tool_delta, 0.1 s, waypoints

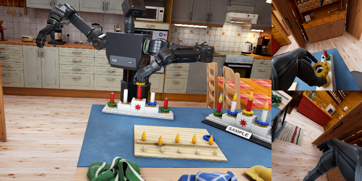R -481 144 1354, 0 100 0, -42 0 -91, 81, tips 13 -10 103, 18 89 104, 3 90 105, -11 90 102, -24 88 86. L 45 298 1255, -15 91 38, 92 0 38, 32, tips 13 -8 105, 13 -67 105, 5 -38 53, -8 -36 47, -18 -35 43. Base. Camera 480, 2 26 96, 100 -7 0

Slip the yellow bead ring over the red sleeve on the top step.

R500500500 L496498506501500499485t500490499i501510499m500500500r500500500l501501501 B500500500
